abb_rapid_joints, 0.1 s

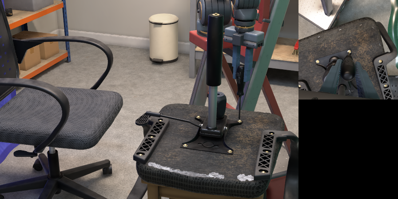R joints -72 14 115 0 50 48, 253 474 807, 1 1 -100, -41 91 1, 33. Torso joints 435. Camera 1140 1846 1443, -34 -85 -41, -93 38 -2
MoveAbsJ [-72.0,14.3,114.7,-0.1,50.4,47.6], vmax, fine, tool0;
g_MoveTo 32.7;
Set_torso [435.3];

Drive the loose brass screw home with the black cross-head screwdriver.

MoveAbsJ [-71.8,14.4,114.5,0.0,50.4,19.0], vmax, fine, tool0;
g_MoveTo 23.1;
